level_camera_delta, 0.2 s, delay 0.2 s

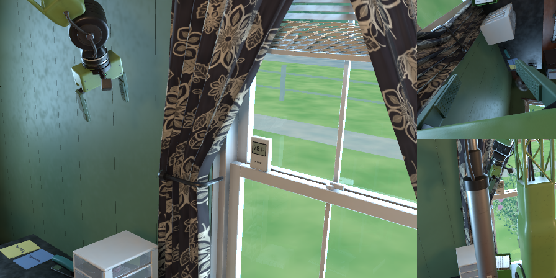R -260 236 1216, 4 86 51, -76 36 -55, 104. Base. Camera 1785, 1 25 97, 100 -2 0

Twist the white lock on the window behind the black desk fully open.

R502500498500500500500 B500427501
